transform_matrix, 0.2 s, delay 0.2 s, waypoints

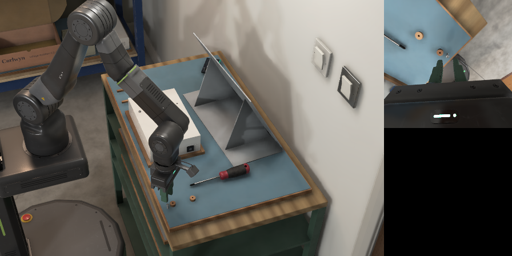R 355 -400 86, 0 1 -100, -69 -72 0, 22. Base. Camera 19 -1503 1370, 26 70 -66, 94 -34 1
matrix: 0.725 -0.689 -0.002 0.355 -0.689 -0.725 0.007 -0.400 -0.006 -0.004 -1.000 0.086; gripper: 0.022
base: 0.000 0.000 0.000

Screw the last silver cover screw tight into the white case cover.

matrix: 0.723 -0.691 0.000 0.356 -0.691 -0.723 0.004 -0.400 -0.003 -0.003 -1.000 0.072
base: 0.000 0.001 0.000
